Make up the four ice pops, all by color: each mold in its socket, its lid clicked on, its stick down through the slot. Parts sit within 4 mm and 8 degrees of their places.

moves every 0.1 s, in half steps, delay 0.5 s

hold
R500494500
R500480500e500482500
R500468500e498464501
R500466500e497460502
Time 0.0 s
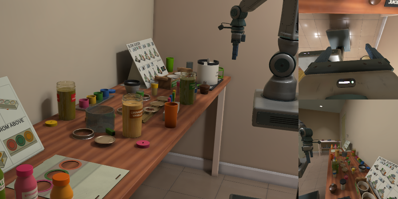C517 R617588727500600499528501596110e662486666

R500476500e498472501
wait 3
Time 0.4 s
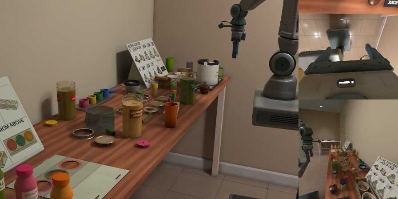C517 R617585727500600499528501596110e663485665

hold
hold
B505500499
B515500498
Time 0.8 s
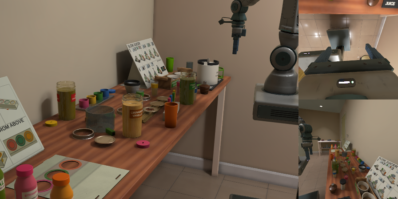C517 R617581727500600499528501596110e662479666

B529500496
B543500494
B553500492
B559499492
B562499491
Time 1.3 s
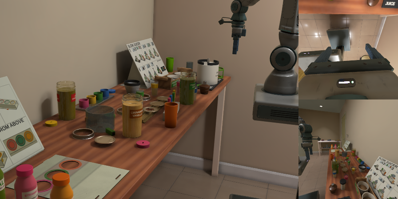C517 R617581727500600499528501596110e662479666

B562499492
B559500494
B552500495
B541500495
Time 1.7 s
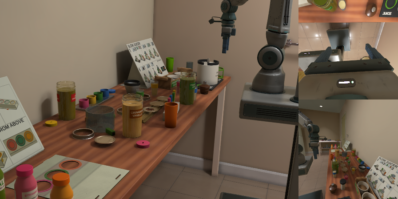C517 R602581733500600499530501596110e646479671

B529500495
B515500498
hold
hold
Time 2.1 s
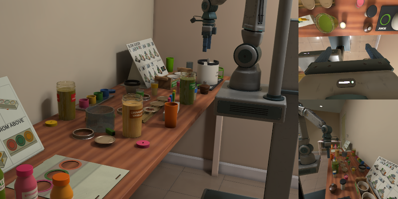C517 R579581743500600499532501595110e621479679

hold
hold
hold
hold
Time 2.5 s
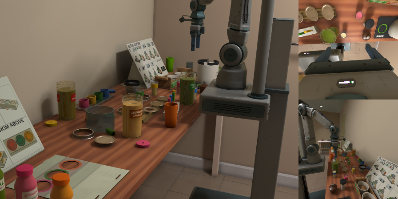C517 R566581748500600499533501594110e608479684

R500510494502484506500
R498520488505470512500
R500526484503464513500
R501528486503464513460
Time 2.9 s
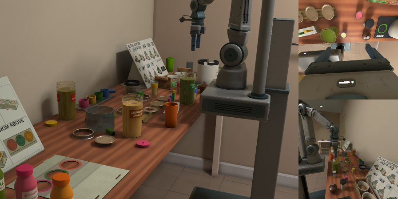C517 R567581747500600499533501594110e609479684

R500530487502462514460
R500532487500462513463
R500532487499464514500
R498532488499464514500
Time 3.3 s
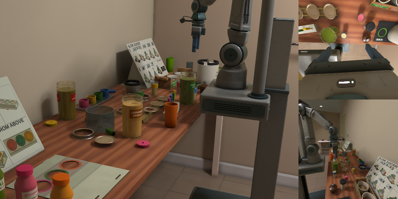C517 R567583747497600500526500597110e611479683

R500532487498464513500
R500532487498462513500
R498532488495462512500
R499532490495462512500
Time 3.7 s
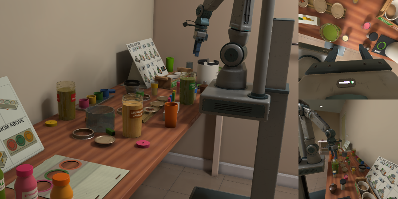C517 R567590743486599499495500600069e612479683

R499532490495462512500
R501530492493466511500
R502518496495478507500
hold
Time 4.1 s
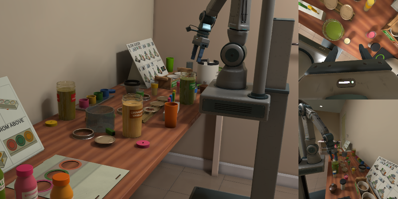C517 R567596741478597494472500596069e607479687

hold
hold
R496534498
R494570500
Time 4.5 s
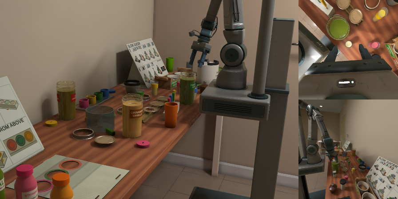C517 R566603738472594481445500584069e592481693

R494592500
R498594501
R503576500e438546569
R502554499e458536549
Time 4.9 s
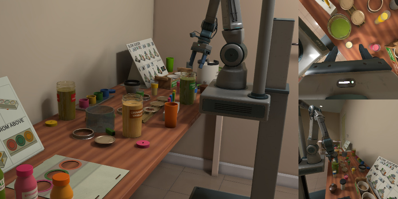C517 R567604738471594480442500581069e590481694

R502540499e481526542
R502540499e517516554
R500542500e554510564
R500538503e573510564
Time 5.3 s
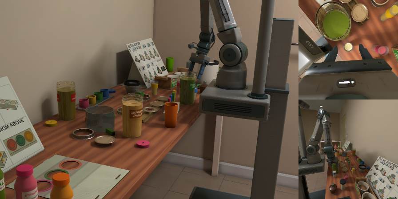C517 R565619738472594479442500581069e572489709

R500526503e564510551
R498512501e535504528
Re511502509
R499500498
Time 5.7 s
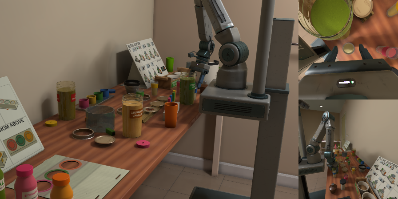C517 R566632738472594480442500581069e568495720

hold
R500500500500500500469
hold
hold
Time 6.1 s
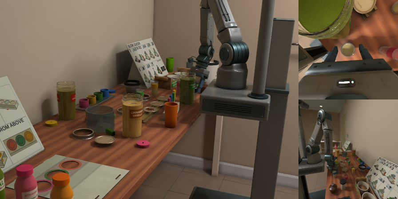C517 R566638738472594480442500581069e580497731

hold
R500488500500502500500
R498460501500504500500
R493432504500510500500
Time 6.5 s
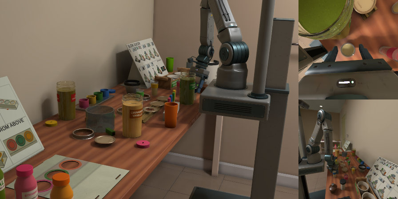C517 R566638738472594480442500581067e580497731

R479414510500516500500
R460412521500518500500
R439426533498520501500
R423448542498522501500
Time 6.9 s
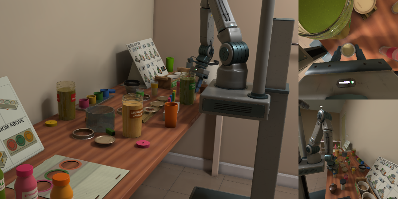C517 R566637738472594480442500582042e580496730

R412470548500522500500
R405486549500520500500
R401496544501520502500
R400500540501522502500
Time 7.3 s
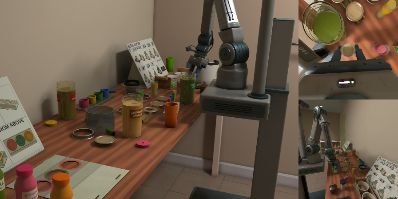C517 R561620741470594483451500587042e584486712

R399502536500522503500
R397502530500522503500e443526507
R394502524500520500500
R392500515500520500500
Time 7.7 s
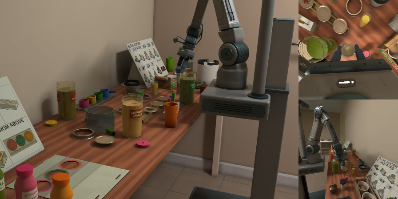C517 R546613749468594487463500593042e580486709

R394502508501522502500
R395502500501522502500
R394502490501520502500
R394502480500520500500
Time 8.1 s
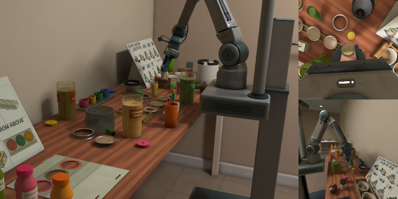C517 R522613758466594493480500598042e569491712

R397502472500522500500
R399500468501522502500e440532454
R401502461501520502500e442534450
R403502457498520501500e445538447
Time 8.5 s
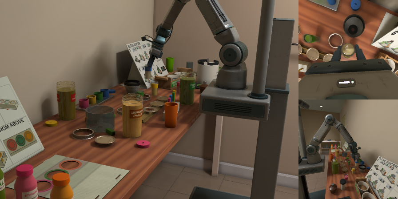C517 R499614760465594498495500600042e556497710

R405504452498520501500e448542447
R408508450500520500500
R410518450501522502500
R421526454501520502500
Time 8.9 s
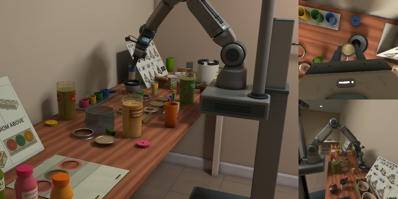C517 R477614755465594504511500599042e543504702

R446534467500514500500
R470532483500510500500
R489522496
R497508500
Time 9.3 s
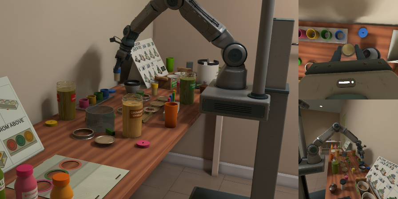C517 R456615746467594509525500597042e531513691

R503502500
hold
hold
hold
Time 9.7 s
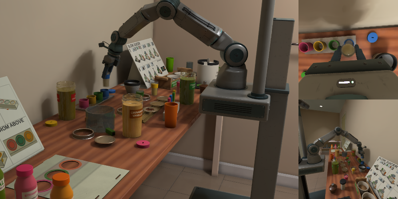C517 R444621738468594513536500593042e523523684

hold
hold
R501498502
hold
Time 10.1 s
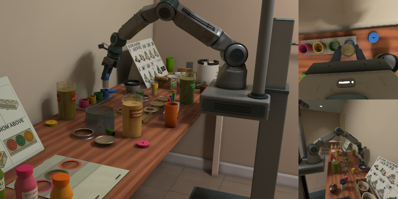C517 R443623738468594513537500593042e523524684

hold
hold
R494512505
R489526509
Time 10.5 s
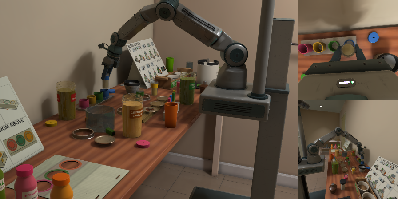C517 R444623738468594513537500593042e523524684

R491544508
R497554503
R500548500
R502532499
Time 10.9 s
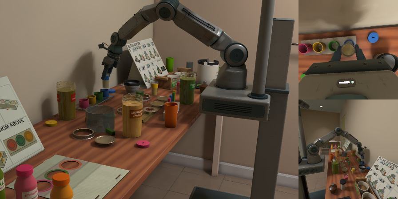C517 R444623738468594513537500593042e523524684

R500512500
hold
hold
R502506499499500498515
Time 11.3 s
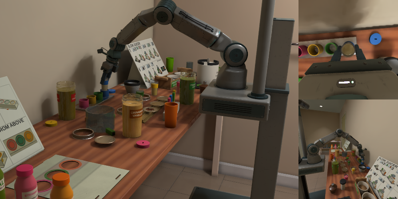C517 R442632740468594513537500593042e520529687

hold
hold
hold
R502480499
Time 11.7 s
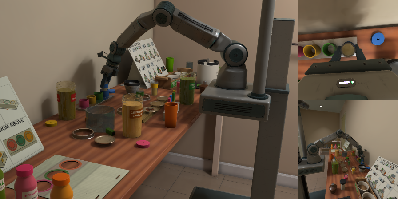C517 R442635740467594514537500593042e519531688

R500450500
R521436506499500498512e521462488
R555450519496500493500e526456496
R583472527495500488500
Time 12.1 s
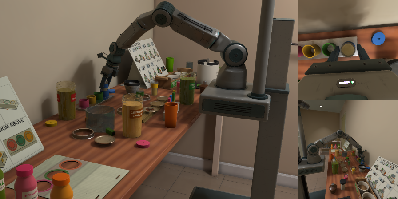C517 R442636740468594513537500593057e519532688

R595488532494500487500
R600496531496500485500
R601498530496500485500
R601500530494500484500
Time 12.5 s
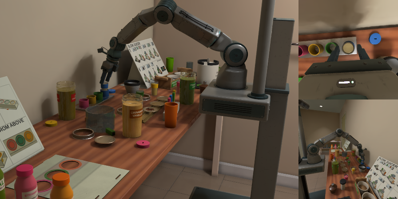C517 R444628740468594513537500593058e521527686

R602500531494500484500
R601502532496500485500
R600502531494500487500e520482520
R600506531493500485500
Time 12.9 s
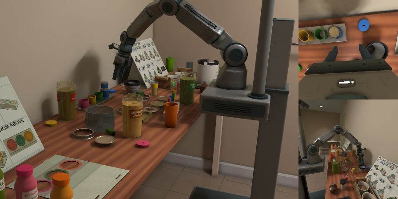C517 R463624746477597509537500593069e528517689

R600508531494500484500
R589514527496500485500
R566518520497500490500
R539516512
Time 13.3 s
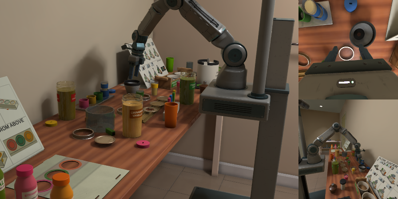C517 R485624752487599505537500593069e534511694

R518508506500500497500
hold
hold
R497500500
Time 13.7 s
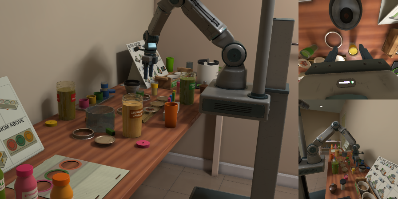C517 R505626758497600501537500593069e537509699

hold
hold
R497500500
hold
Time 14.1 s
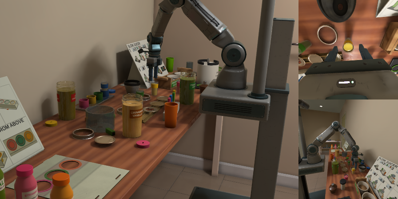C517 R511628760500600500537500593069e537509701

hold
hold
R513512497
R522526495
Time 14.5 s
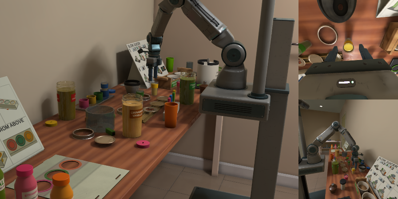C517 R510628760500600500537500593069e537509701

R516544494
R506552498
R502538499
hold
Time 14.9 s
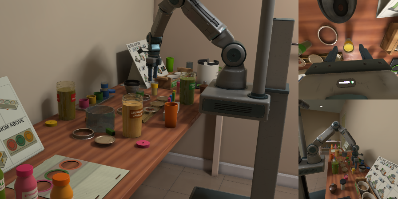C517 R510628760500600500537500593069e537509701

hold
hold
R498500501500500500469
hold
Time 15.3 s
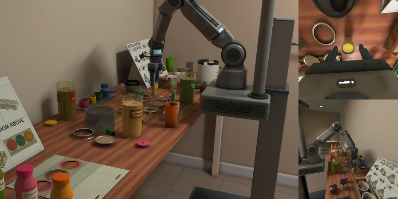C517 R513636759500600500537500593069e536512704

hold
hold
R499494498
R493472495e504488480
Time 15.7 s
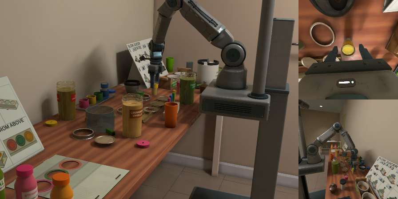C517 R513638759500600500537500593069e535513705

R485446489e508478467
R458438472
R431448456
R417464445
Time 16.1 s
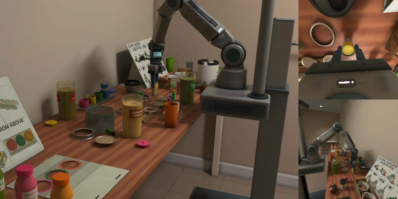C517 R513638759500600500537500593041e535513705

R411474442
R411482442
R408488441
R407492440e472532461
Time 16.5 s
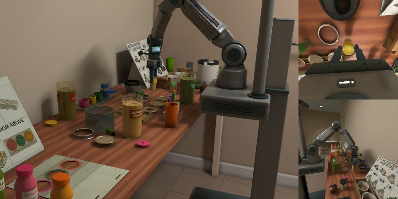C517 R509629756500600500537500593041e536509699

R409494439e470536465
R410494440e471536469
R410494440e471538475
R410496440498500501500e471544478
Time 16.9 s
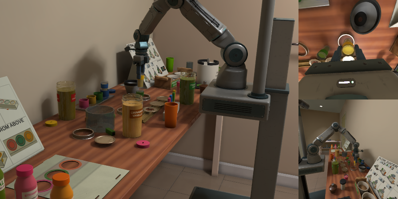C517 R490622744500600501537499593041e533511688

R408496441
R408496441
R410498440
R410502440
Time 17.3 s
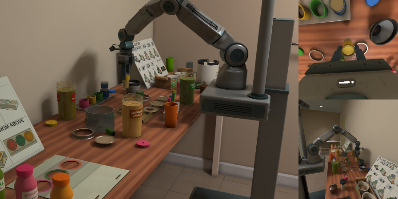C517 R473621733500600501537499593041e527518681

R412504443
R430510455
R452514468
R474512485
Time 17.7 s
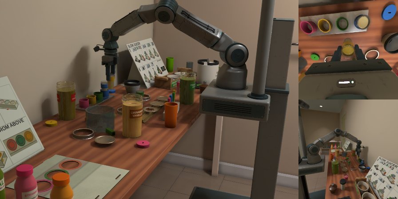C517 R451620719500600500537500593041e520528677

R492508496
hold
hold
hold
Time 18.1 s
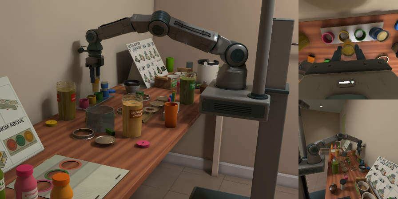C517 R433621707501600500537499593041e514543678

hold
hold
R501498502
hold
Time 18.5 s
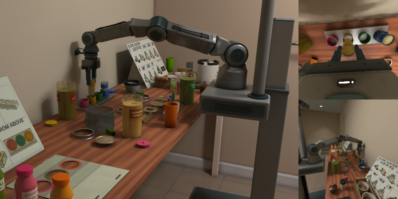C517 R430623705500600500537500593041e512548679

hold
hold
R500508500
R500522500
